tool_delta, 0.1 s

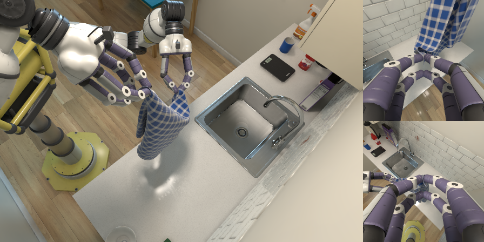R -85 562 393, 67 74 -6, -7 -2 -100, 0, tips 29 -12 235, 29 12 236, -29 9 235, -29 -9 235. L 56 875 637, 11 62 -78, -99 3 -12, 0, tips 29 13 235, 29 -11 236, -29 -8 235, -29 10 235. Camera 2160, 7 88 47, 100 -8 0

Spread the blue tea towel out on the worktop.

R467510488505492491501t501539477i500443463m500446464r500553464 L507495474494490509500t500460476i500556463m500554464r500448465
